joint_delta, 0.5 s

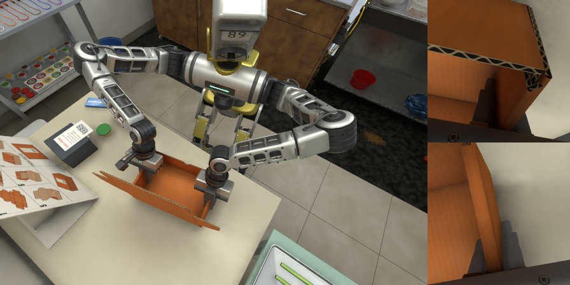R joints 120 35 -119 110 -91 65 -106, 479 -130 20, 36 0 -93, 0 -100 0, 9. L joints 126 29 -125 110 -88 60 -103, 478 115 26, 38 0 -92, 0 100 0, 11. Torso joints 222. Base. Camera 642 175 728, -48 -17 -86, -38 93 3

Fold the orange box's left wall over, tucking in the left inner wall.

R495499494504483491509498 L485484478500482475520498 T498 B500500500
